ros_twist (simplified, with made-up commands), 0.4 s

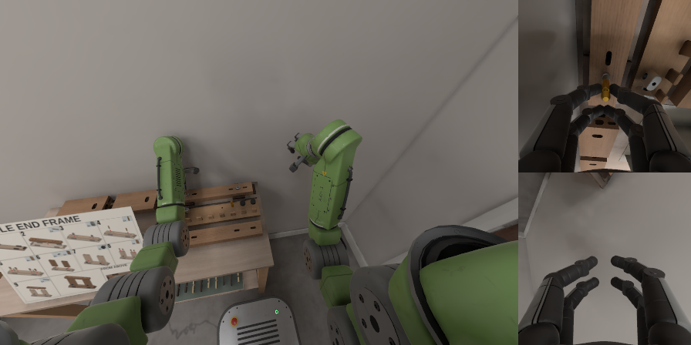R 539 -237 1176, 70 -6 -71, 58 63 52, 18, tips 18 -17 146, 18 17 146, -18 17 147, -18 -17 147. L 618 260 943, -1 18 -98, -100 -9 -1, 7, tips 18 13 146, 18 -11 147, -18 -7 146, -18 5 146. Base. Camera 111 -14 1586, 65 -11 -75, -17 -98 0

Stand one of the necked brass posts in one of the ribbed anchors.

right_twist: {linear: {x: 0.000, y: 0.000, z: 0.000}, angular: {x: 0.00, y: 0.00, z: 0.00}}
right_gripper: {position: 0.018}
right_thumb: {thumb_x: 0.000, thumb_y: 0.000, thumb_z: 0.000}
right_index: {index_x: 0.000, index_y: 0.000, index_z: 0.000}
right_middle: {middle_x: 0.000, middle_y: 0.000, middle_z: 0.000}
right_ring: {ring_x: 0.000, ring_y: 0.000, ring_z: 0.000}
left_twist: {linear: {x: 0.013, y: -0.004, z: -0.005}, angular: {x: 0.00, y: 0.00, z: -0.75}}
left_gripper: {position: 0.000}
left_thumb: {thumb_x: 0.000, thumb_y: -0.012, thumb_z: -0.008}
left_index: {index_x: 0.000, index_y: 0.017, index_z: -0.011}
left_middle: {middle_x: 0.000, middle_y: 0.018, middle_z: -0.011}
left_ring: {ring_x: 0.000, ring_y: -0.018, ring_z: -0.011}
cmd_vel: {linear: {x: 0.000, y: 0.000}, angular: {z: 0.000}}
